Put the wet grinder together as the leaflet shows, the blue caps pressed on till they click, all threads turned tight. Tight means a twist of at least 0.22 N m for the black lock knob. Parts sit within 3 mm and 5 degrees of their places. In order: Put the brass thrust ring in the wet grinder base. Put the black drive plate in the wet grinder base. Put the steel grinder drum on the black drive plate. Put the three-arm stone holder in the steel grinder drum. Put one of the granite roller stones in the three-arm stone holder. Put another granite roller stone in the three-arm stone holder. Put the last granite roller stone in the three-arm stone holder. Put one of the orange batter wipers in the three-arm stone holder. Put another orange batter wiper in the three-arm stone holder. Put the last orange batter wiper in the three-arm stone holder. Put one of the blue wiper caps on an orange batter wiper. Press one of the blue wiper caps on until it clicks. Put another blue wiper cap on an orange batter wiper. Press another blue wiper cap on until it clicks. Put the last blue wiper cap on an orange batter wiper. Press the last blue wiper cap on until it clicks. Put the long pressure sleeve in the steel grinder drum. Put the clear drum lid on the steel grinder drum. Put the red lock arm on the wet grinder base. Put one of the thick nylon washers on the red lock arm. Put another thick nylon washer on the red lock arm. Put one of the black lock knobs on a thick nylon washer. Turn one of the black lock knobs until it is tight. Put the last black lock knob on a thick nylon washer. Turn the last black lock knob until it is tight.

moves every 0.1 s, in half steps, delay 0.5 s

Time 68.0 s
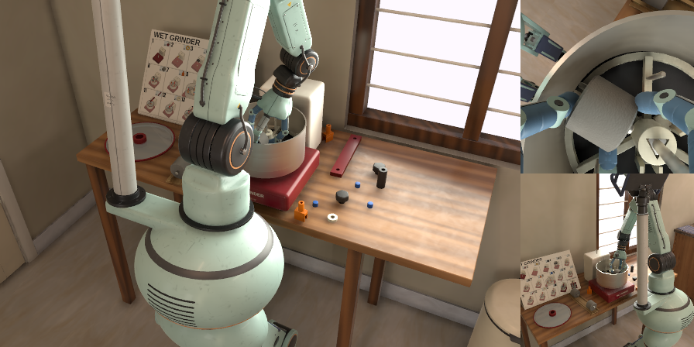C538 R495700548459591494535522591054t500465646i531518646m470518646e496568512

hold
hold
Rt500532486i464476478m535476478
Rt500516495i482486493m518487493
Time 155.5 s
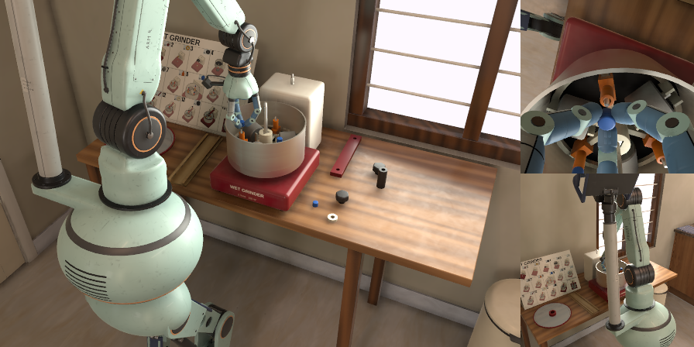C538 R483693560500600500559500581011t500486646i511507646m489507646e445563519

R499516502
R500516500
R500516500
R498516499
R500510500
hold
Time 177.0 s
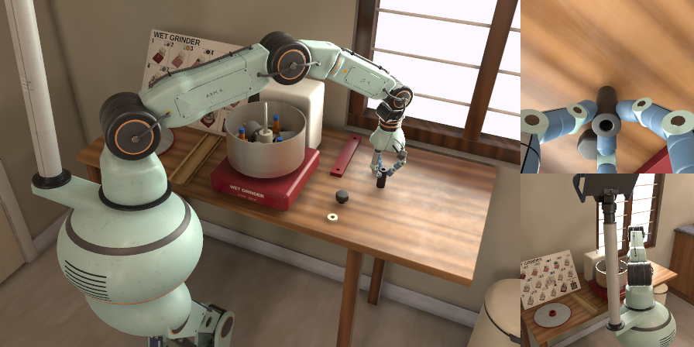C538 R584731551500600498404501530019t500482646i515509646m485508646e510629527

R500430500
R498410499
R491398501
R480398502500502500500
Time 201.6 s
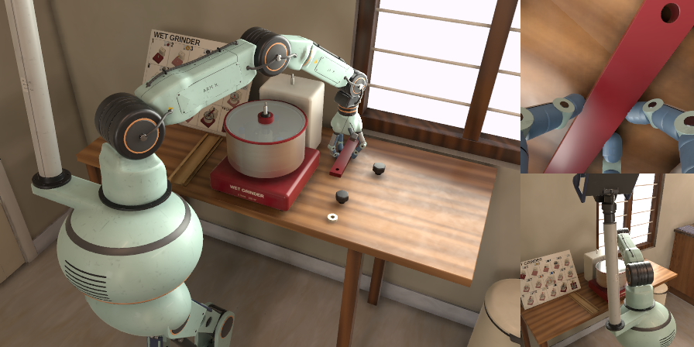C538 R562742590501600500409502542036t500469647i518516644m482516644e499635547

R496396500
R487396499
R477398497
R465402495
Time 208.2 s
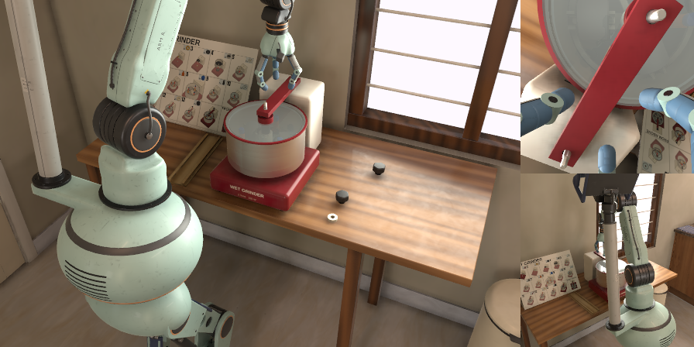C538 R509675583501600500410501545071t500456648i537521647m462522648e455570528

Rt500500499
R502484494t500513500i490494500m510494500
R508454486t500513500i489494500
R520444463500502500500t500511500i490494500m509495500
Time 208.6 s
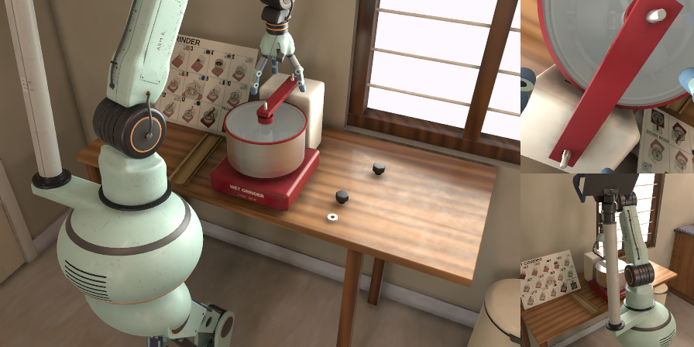C538 R509675583501600500410501545142t500421648i569540647m431540648e455570528

R536462433t500507499i491495499m508495499
R547486416500504500500t500506500i490494500m509495500
R550504408t500505500i490494500m509495500
R547522411498504499500t500506500i489494500m510494500
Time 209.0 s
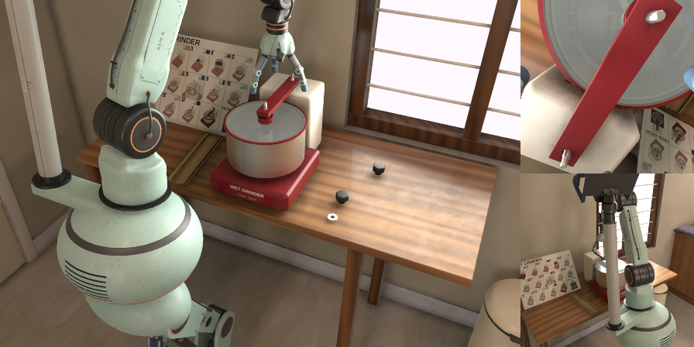C538 R509673583501600500410501545142t500421647i568539647m432539647e455569527

R545538415t500507500i490494500m509495500
R545550421498502499500t500508500i490494500m509495500
R541560426500504500500t500508500i490494495m510494498
R537568431t500509500i490494491m510494495
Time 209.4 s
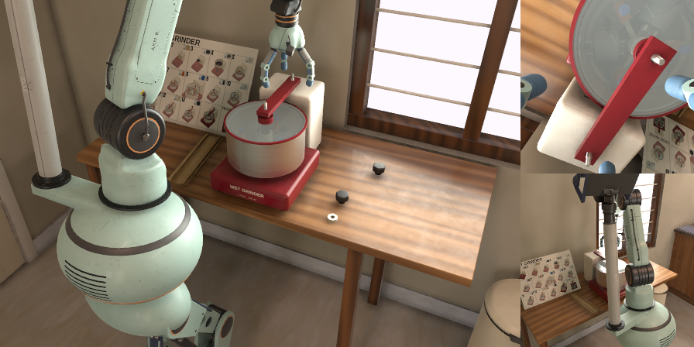C538 R516665570501600500411500546112t500434647i554531646m445532647e453566520

R536572433498504499500t500509500i488493487m510494491
R537572435t500509499i490494491m511494488
R535576434499504497500t500512493i495497495m510494491
R535576436t500512489i497499498m505497494
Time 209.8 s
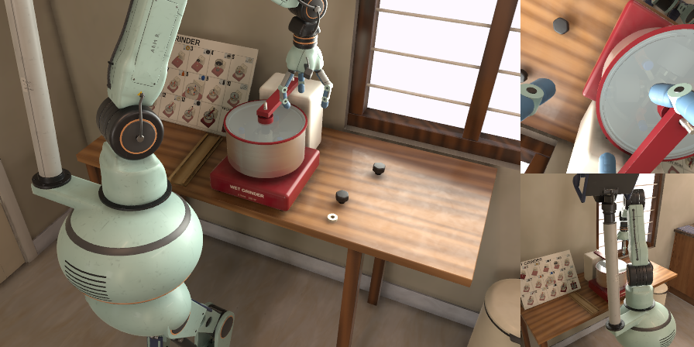C538 R526672551501600500412501548089t500442647i542524647m455526647e458566517

R534576438500502500500t500512488i497499499m502499498
R530582443500502500500t500511492m502499499
R526588452499502497500t500508499i493496497m508496497
R519592464499502497500t500495504i499499500m502499500
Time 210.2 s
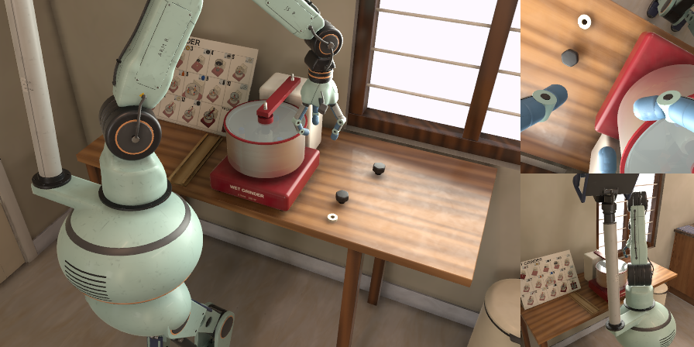C538 R534688535500600500414500550060t500453647i528516634m469518638e469571516

R514592477t500497500
R508582486t500500497
R503564493t500504497
R501538498t500503498
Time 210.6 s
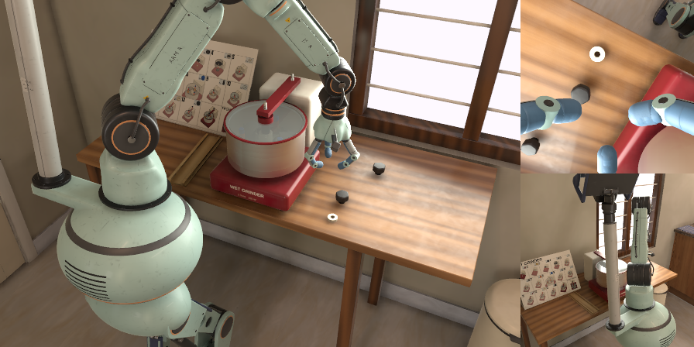C538 R541706522500600500415500552042t500469634i524514633m475515633e482579513

R500516500t500503499m501499500
Rm499500500
Rt500501500
hold
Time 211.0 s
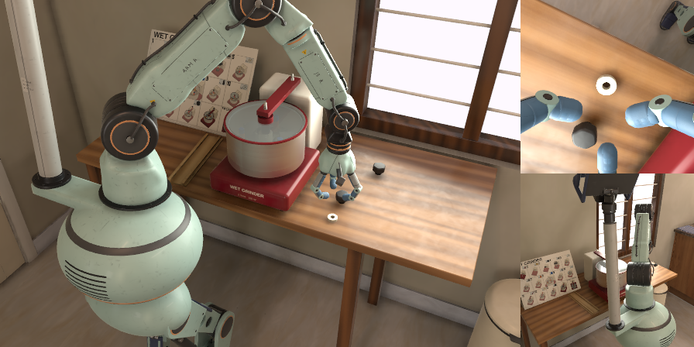C538 R544726516500600500415500553039t500469634i522513632m477513632e494591513

hold
hold
hold
hold
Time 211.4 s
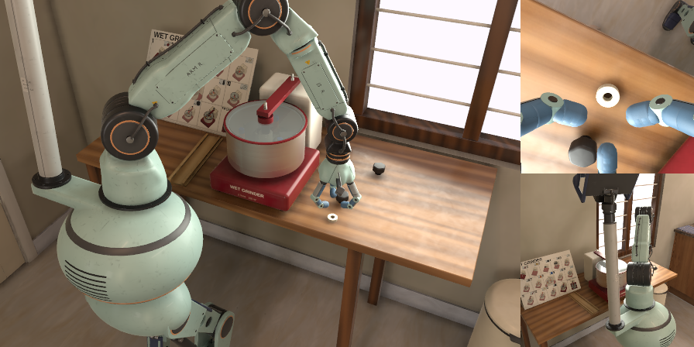C538 R545731515501600500415501553037t500473632i523513632m477513632e497594513

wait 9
R498522499500502500500
R498542499
R500544500
R500536500
R500530500
R500528500
R500526500
R500524500
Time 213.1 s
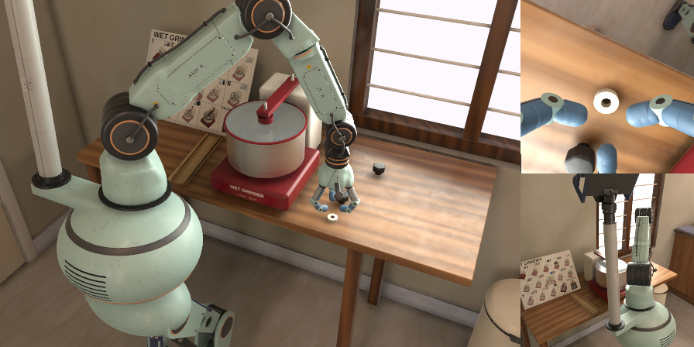C538 R544735515501600499416501554038t500473633i523513633m476513632e499597514

R500514500
hold
Rt500512501i490494501m510495501
hold
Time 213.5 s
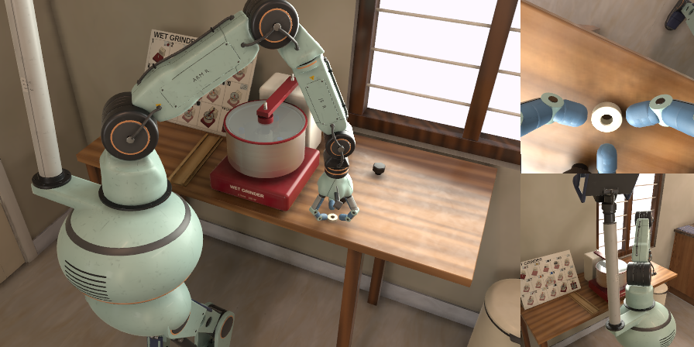C538 R544743515501600499416501554038t500473633i523513633m476513632e503603514

Rt500510500m510495500
R498506499499500502500t500498499i499499499m501499499
Rt500500497i496498496m504498496
hold
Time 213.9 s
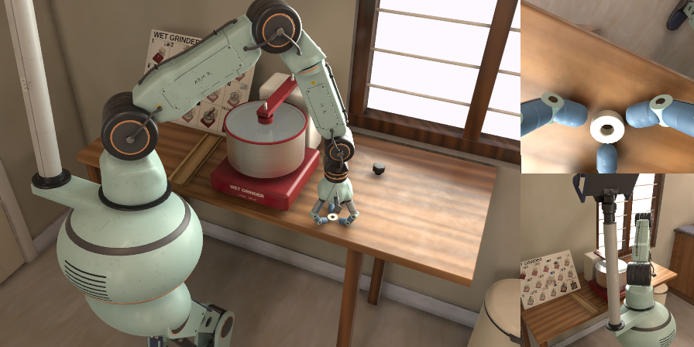C538 R544745515501600499416501554037t500473632i523513632m476513632e504605515

Ri497499498
Rm503498498
Rm503498499
hold
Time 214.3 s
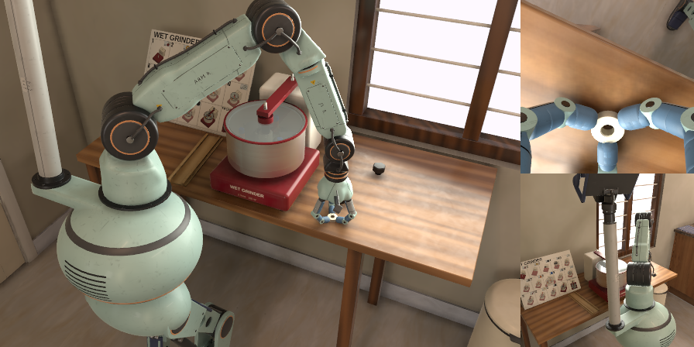C538 R544745515501600499416501554022t500482633i516509633m483510633e504605515

hold
R500486500
R500464500
R499432502
R497408501i497498498
R493400506
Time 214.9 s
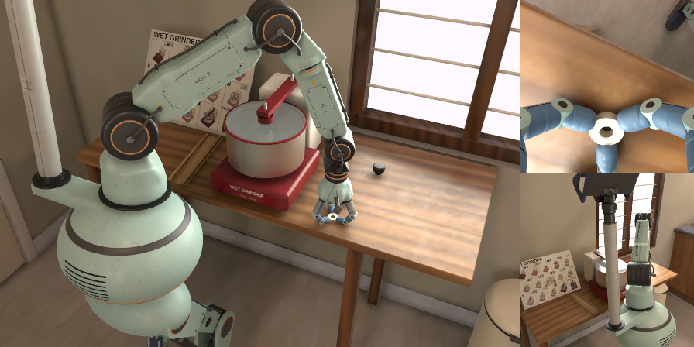C538 R544745515501600499416501554022t500481631i516509631m483510631e504605515

R486400514
R477402525
R467406534
R460410540
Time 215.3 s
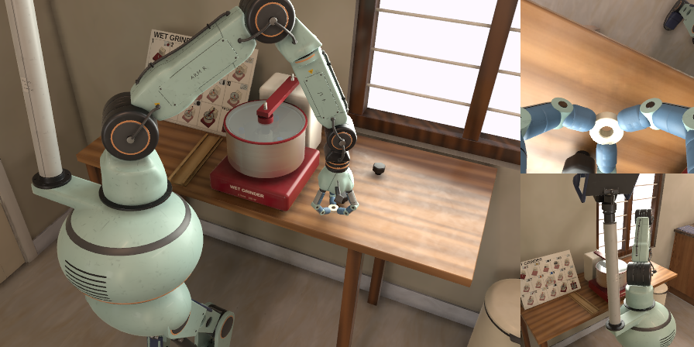C538 R544735516501600499416501554023t500481631i516509631m482510632e500599514

R457414543
R454418548499498502500
R454420550
R452422549
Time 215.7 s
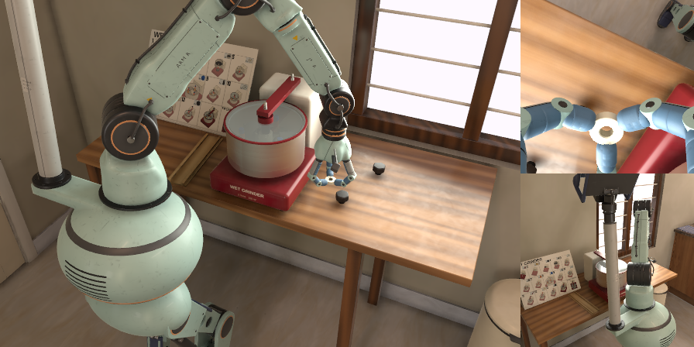C538 R541713520501600499416501554023t500481631i516509631m482510632e487584513

R449424551502498501500
R446430554
R442438558
R437454565m503498498
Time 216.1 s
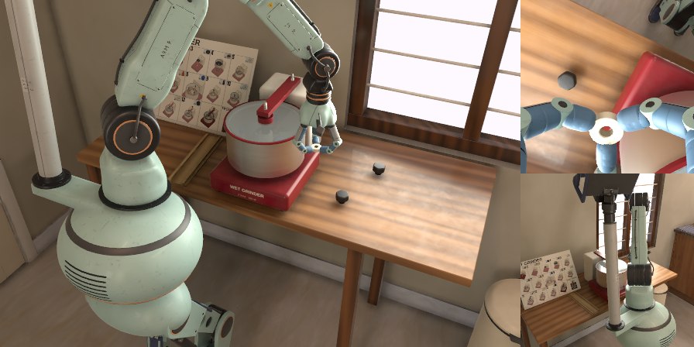C538 R531694530501600499415501553023t500481631i516509631m482510632e471572515

R430470571
R430488571499498502500
R437502565
R458520545
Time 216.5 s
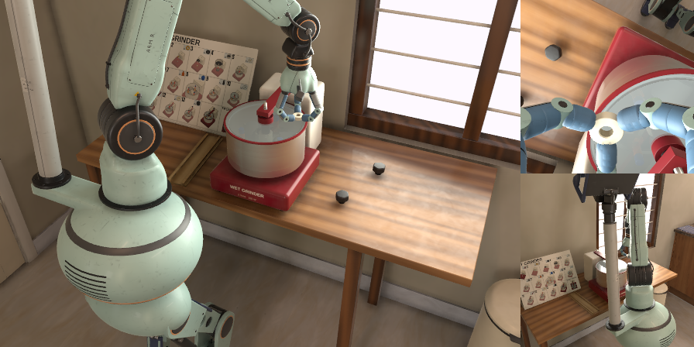C538 R519677541501600499415502552023t500481631i516509631m482510632e455564513

R480532522
R493524508
hold
hold
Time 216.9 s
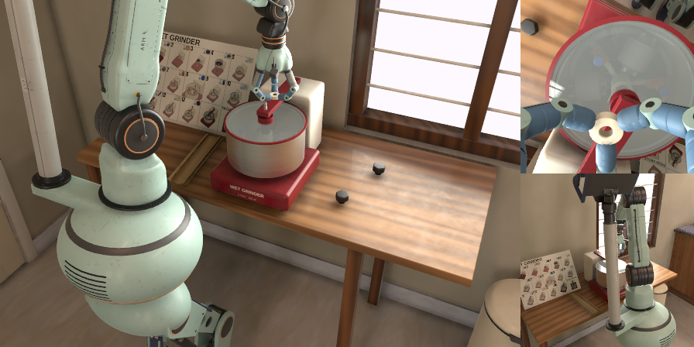C538 R504672557501600499414502552023t500480631i516509631m482509631e445562513

hold
R501508498504498500500t500501500
R500518496507498499500
R499522497505498498500i498499499
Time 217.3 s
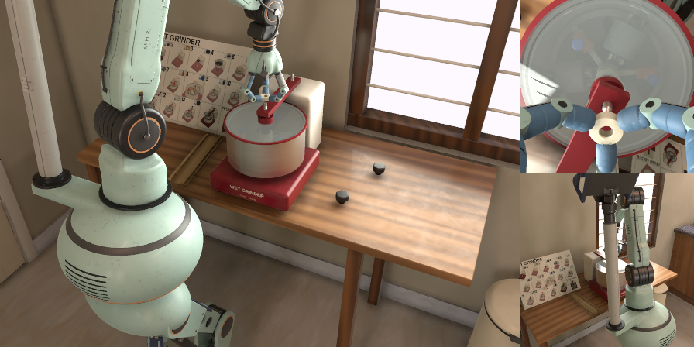C538 R500676561501600499414501551023t500480631i516509631m482509631e446562516

R500522500
R500524500
R500524500
R500514500t500502499
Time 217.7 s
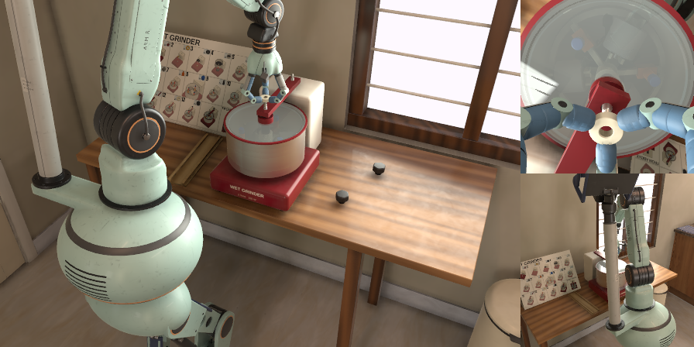C538 R500678561501600501414500551023t500480632i516509631m482509631e446562516

hold
Rt500501499i498498499
hold
Ri498499499
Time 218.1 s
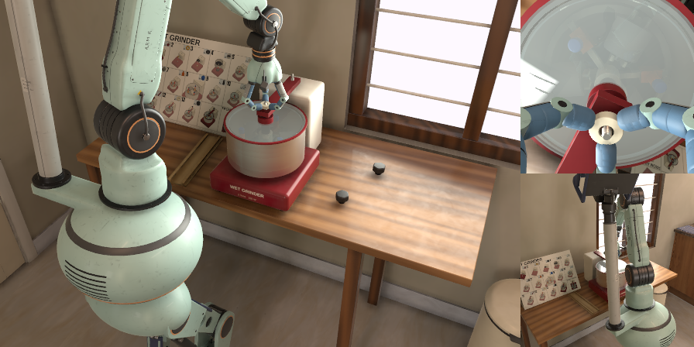C538 R500683561502600503414500550023t500480632i516509631m482509631e447563517

Rt500501500i499500500m501500500
Rt500499500i501501500m499501500
Rt500497500i503502500m497502500
Rt500495500i504503500m496502500
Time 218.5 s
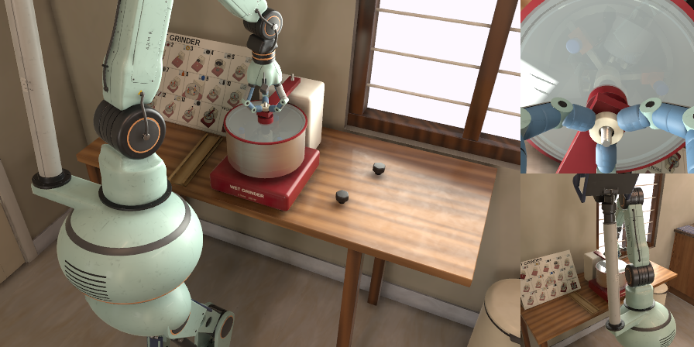C538 R500684561502600503414500550023t500480632i516508631m482509631e448563517

hold
Rm499501500
Ri502501500
hold
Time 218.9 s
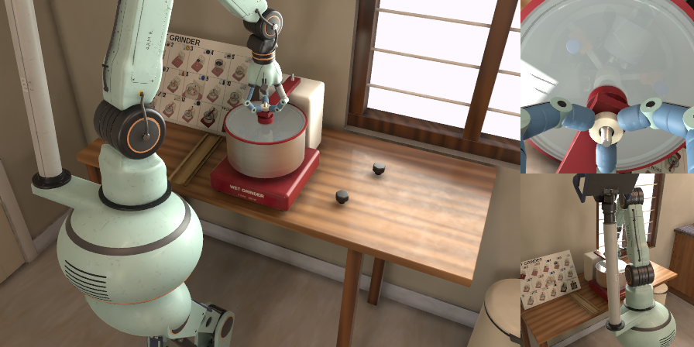C538 R500684561502600503414500550025t500479632i517509631m481510632e448563517

Ri502500501
Ri500500501
hold
hold
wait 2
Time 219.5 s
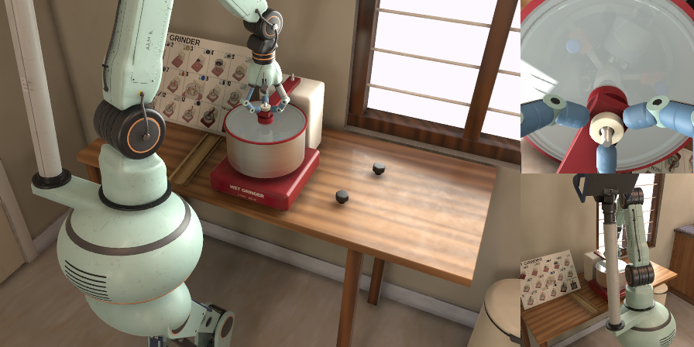C538 R500684561502600503414500550033t500475632i521511631m479512632e448563517

R500502500
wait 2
R501474509t500499500i503502501m499501500
R501448524t500498501m498501501
R500452554
R500468584m499501501
R502476600499500502500
R502478600499500502500
R501478598
R499476597500500500500
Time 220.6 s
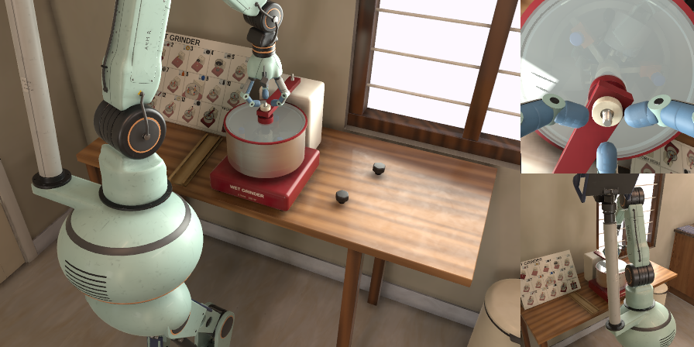C538 R500678563502600503414500550035t500474632i522512632m478512632e446563516

R500478595
R501480587499500502500
R500484569
R500490548
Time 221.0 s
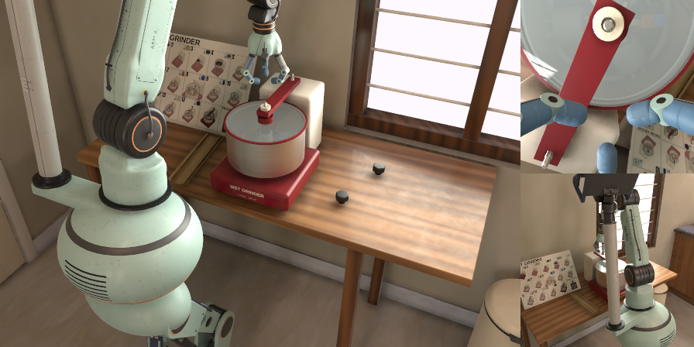C538 R500672584501600502414500550038t500473633i523513632m477513633e450566525

R501496524
hold
hold
hold
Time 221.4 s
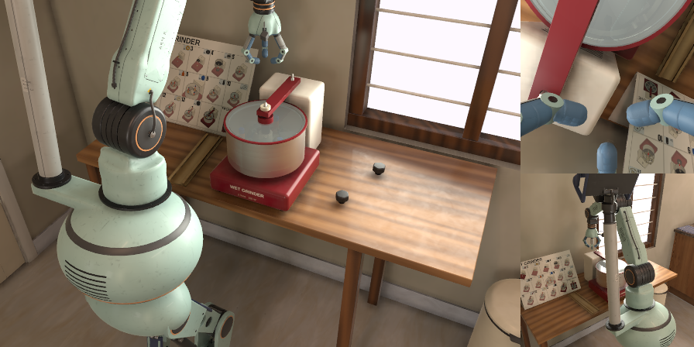C538 R500667604501600500414500550038t500473633i523513632m477513633e454573536

hold
hold
B501497500
B501491500
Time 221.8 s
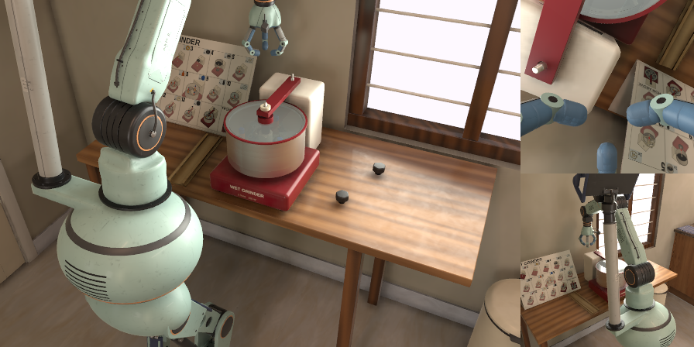C538 R501666611500600501414500550038t500473633i523513632m477513633e455577540

B502484500
B503479500
R503500499 B504474500
B505470500
B505468500
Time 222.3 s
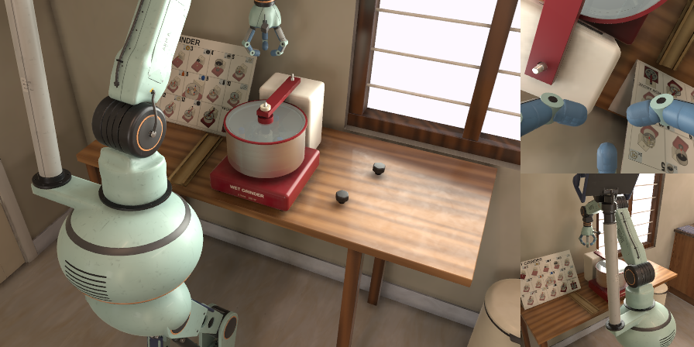C538 R501666611500600501414500550038t500473633i523513632m477513633e456576540

B506466500
B506465499
B505467499
B505468500
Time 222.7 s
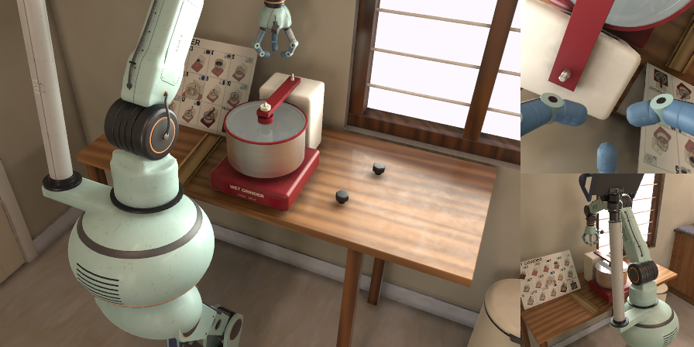C538 R509666608500600501414500550038t500473633i523513632m477513633e464576537

B504471500
B504476500
B503481500
B502486500
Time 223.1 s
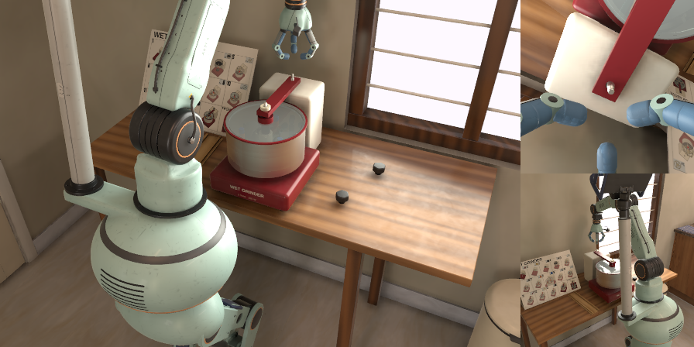C538 R524666604500600501414500550038t500473633i523513632m477513633e478576533

B501492500
hold
hold
R497506512498530499500
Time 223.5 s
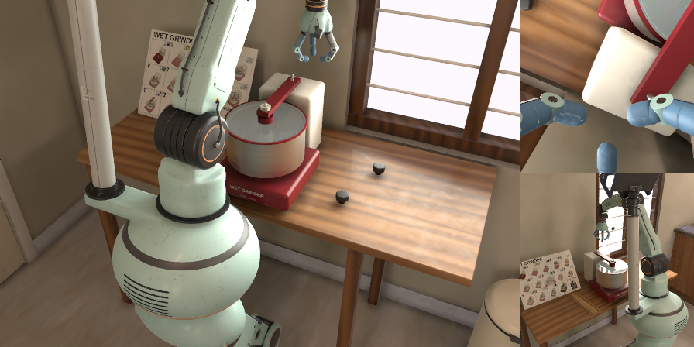C538 R537666599500600501414500550038t500473633i523513632m477513633e491576529

R501512520497560501500
R502516522497570503500
R501516524496572500500
R499514523496572500500
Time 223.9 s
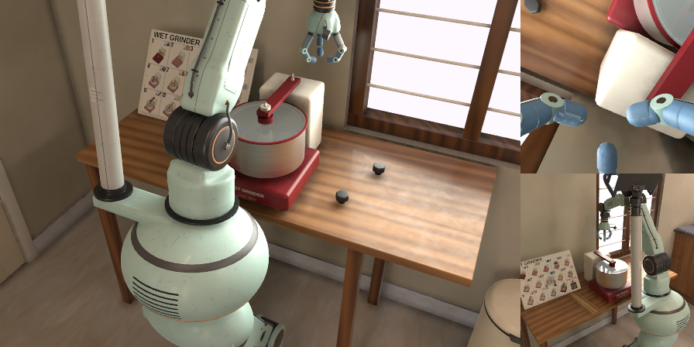C538 R540666598500600501414500550038t500473633i523513632m477513633e495576528

R499514523496570498500
R502516522496570498500
R502516522496572498500
R499516523496572498500
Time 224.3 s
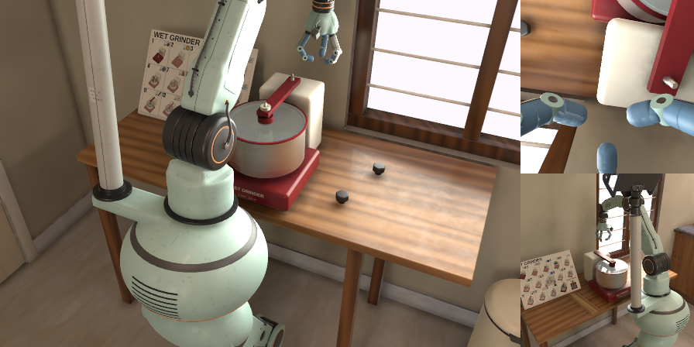C538 R540668602499600499437500578038t500473633i523513632m477513633e496579531

R497514523494570498500
R500516522494570498500
R502518522494572498500
R502518522495572496500
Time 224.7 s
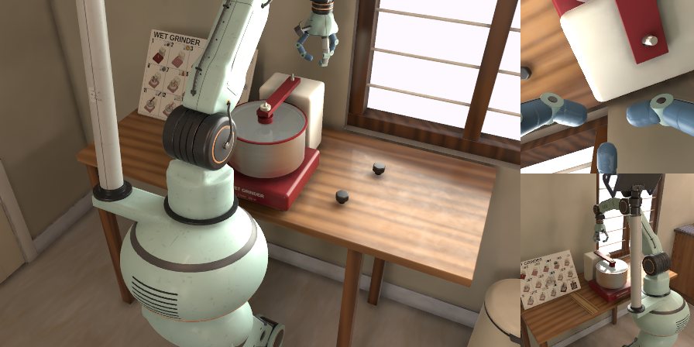C538 R540671607499600496487503599038t500473633i523513632m477513633e498585537

R500518522495570496500
R499522523495570496500
R499524523493570495500
R500530522494570493500
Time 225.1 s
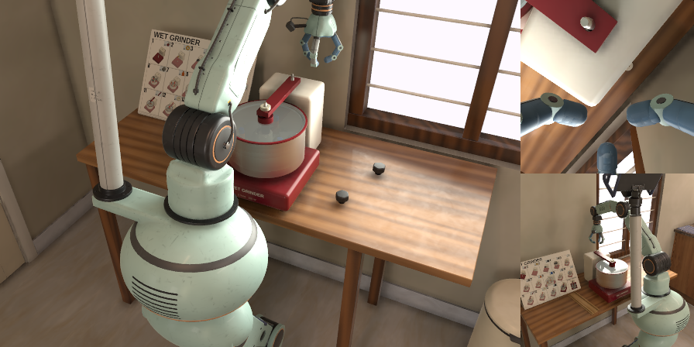C538 R540675612497600493540507591038t500473633i523513632m477513633e500591542

R498538521494568493500
R498558514495550496500
R501578509499532497500
R500580504501514498500
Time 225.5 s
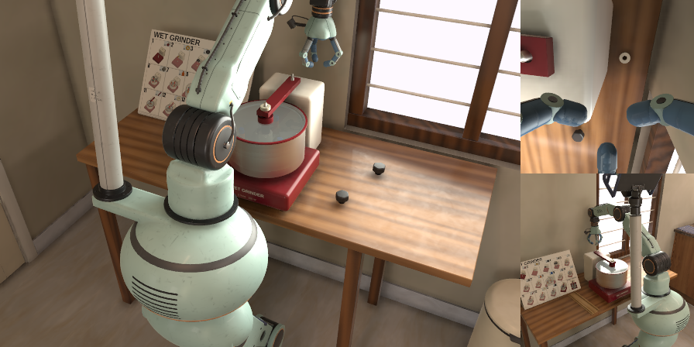C538 R540679617496600491582509557038t500473633i523513632m477513633e502598547

R500574500
R500570500500500500500
R500570500
R500572500
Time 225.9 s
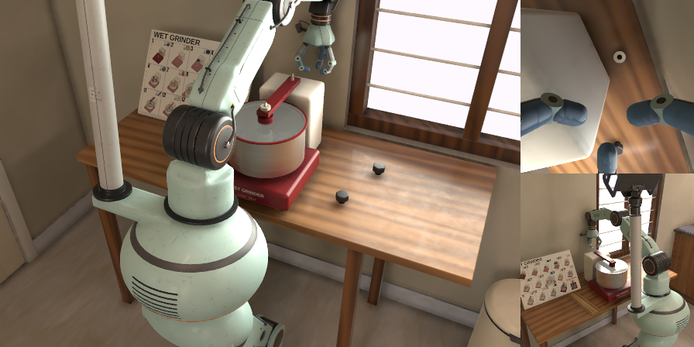C538 R540688621495599489599507512038t500473633i523513632m477513633e503607552

R500570500
R500570500
R500568500
R500560500
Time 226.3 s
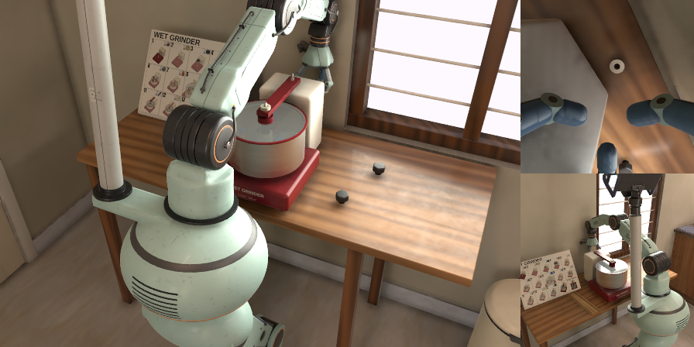C538 R540705621495599489600506506038t500473633i523513632m477513633e505614555

R500548500
R500526500
R500508500
hold
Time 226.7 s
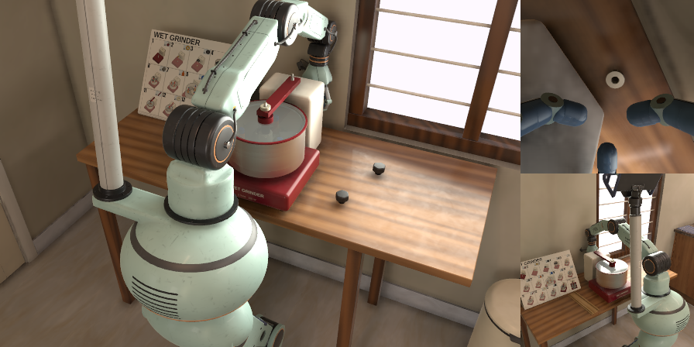C538 R540721621495599489600506506038t500473633i523513632m477513633e506622558

hold
hold
hold
R500498500
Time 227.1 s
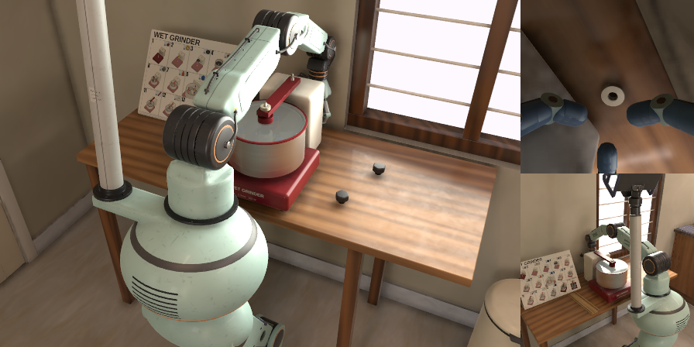C538 R540731621495599489600506506038t500473633i523513632m477513633e507628560

R503498499
hold
R500500500
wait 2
R501522498
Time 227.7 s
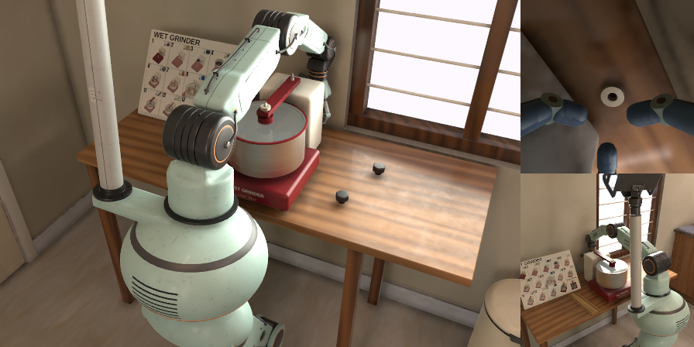C538 R540731621495599489600506506038t500473633i523513632m477513633e507628560

R502542496
R501542498
R500534500503500499500
R500530500
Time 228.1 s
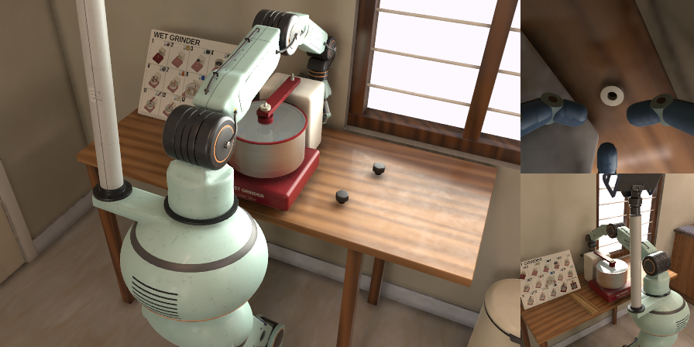C538 R540731621495599489600506506038t500473633i523513632m477513633e507628560

R499530497500500500500
R500528500
R499524502
R500514500
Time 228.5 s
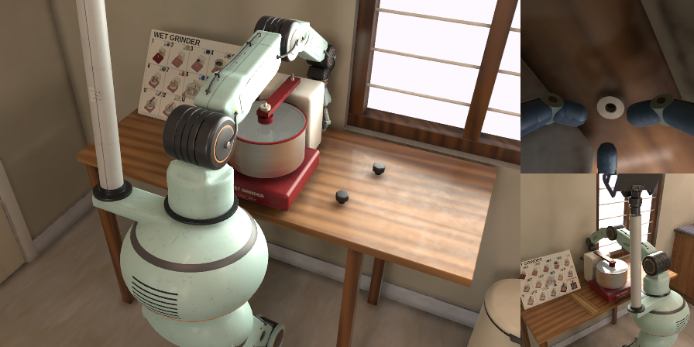C538 R540739620495599489600506506038t500473633i523513632m477513633e508632560

R499508497i501501502
hold
Rt500507500i497499503m505497500
Rt500513500i492496503m510494500
